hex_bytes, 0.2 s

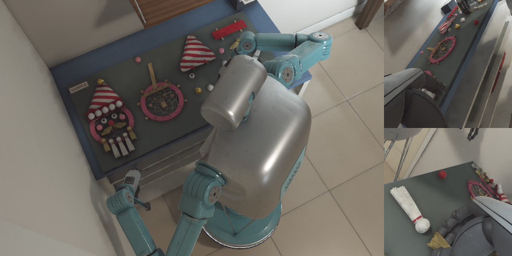R 122 1529 876, 0 100 1, -81 1 -59, 16, tips 15 27 125, 24 60 125, 6 57 126. L -239 1446 379, 0 100 0, -5 0 -100, 96, tips 15 12 123, 21 -106 124, 4 -106 125. Base. Camera 1553, -2 92 39, 100 2 0

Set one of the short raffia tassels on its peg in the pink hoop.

7FF8017EC800800800FED80C8217F27FD7EF800800800800800800800800800800000800800800800800800800800800800800800
